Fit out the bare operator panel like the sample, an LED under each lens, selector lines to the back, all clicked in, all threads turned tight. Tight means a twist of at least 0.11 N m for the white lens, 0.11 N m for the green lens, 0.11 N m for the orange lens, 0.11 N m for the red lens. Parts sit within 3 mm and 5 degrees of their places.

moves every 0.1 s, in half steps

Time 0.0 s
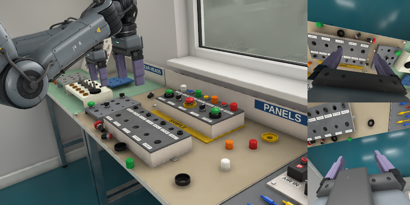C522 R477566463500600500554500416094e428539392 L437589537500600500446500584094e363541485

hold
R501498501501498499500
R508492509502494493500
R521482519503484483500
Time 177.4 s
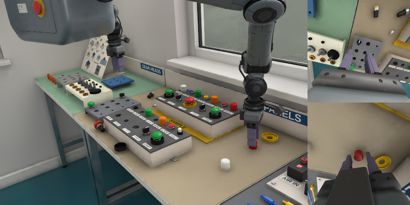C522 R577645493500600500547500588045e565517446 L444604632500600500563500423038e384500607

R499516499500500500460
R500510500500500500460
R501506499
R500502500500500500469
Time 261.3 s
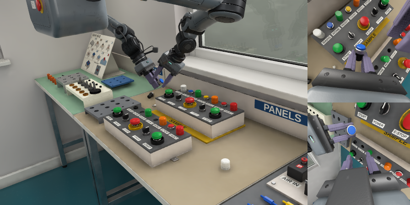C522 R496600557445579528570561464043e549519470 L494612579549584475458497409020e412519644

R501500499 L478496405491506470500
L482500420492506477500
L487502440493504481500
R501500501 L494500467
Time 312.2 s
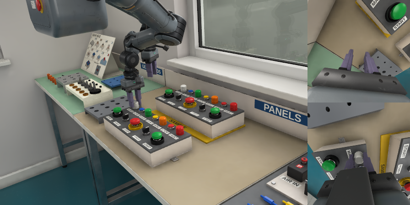C522 R466630572500600500589500546028e510540517 L487614629500600500454500411034e427504644

R501500499500610500500e501500499
R501500499500610500500e500502497
R501500499500608500510
R501500499500600500508
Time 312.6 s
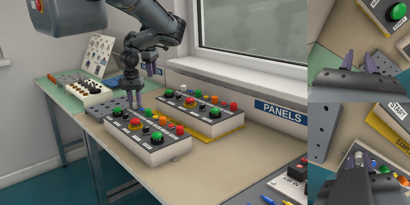C522 R466630572501600500594500466028e510542517 L487614629500600500454500411034e427504644

R501500499500584500500
R501500499500550500500
hold
hold
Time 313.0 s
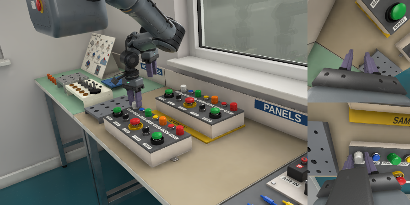C522 R467630571501600500573500431036e508545514 L487614629500600500454500411034e427504644

hold
hold
hold
R499500501500454500500e510482510
R499500501500408500500
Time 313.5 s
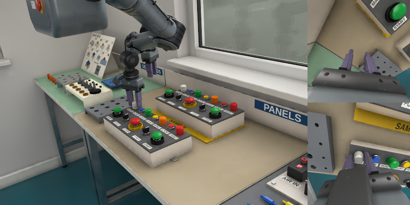C522 R466630572501600500587500451036e509544515 L487614629500600500454500411034e427504644

R501498501500392500500
R500500500500390500500
R499500499500390500500e511464520
R499500499500392500500
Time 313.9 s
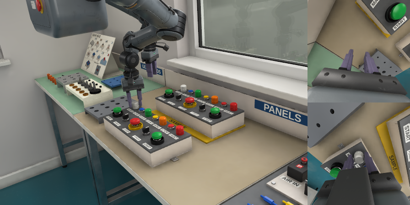C522 R466630571500600501595499531036e511537519 L487614629500600500454500411034e427504644

R500500500500390500500
R500500500500390500500
R500500500500390500500e501460524
R500500500500390500500e500468517
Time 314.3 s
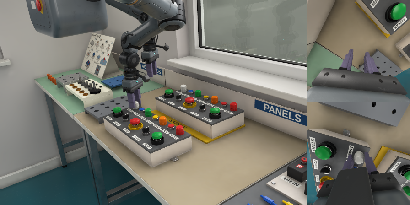C522 R466631571500600501540499591036e512529524 L487614629500600500454500411034e427504644

R500498500500390500500e498488507
R500498500500392500500e500496503
R500500500500392500500e500502500
R500500500500390500500e499504499
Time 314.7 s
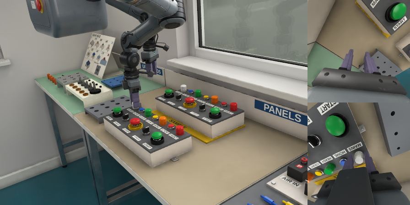C522 R466630571500600500460500592036e512527525 L487614629500600500454500411034e427504644

R500500500500390500500e500500500
R500500500501390499500e500498503
R500500500501390499500e500500500
R500500500500390500500e500502497
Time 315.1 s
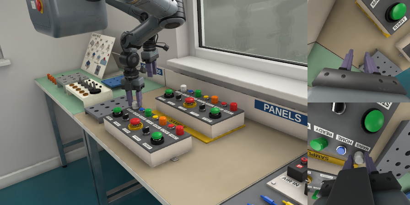C522 R466630571500600500405500532036e512527525 L487614629500600500454500411034e427504644

R500500500500390500500e500500500
R500500500500390500500e501496501
R500500500500390500500e500500500
R500500500500390500500e500504497
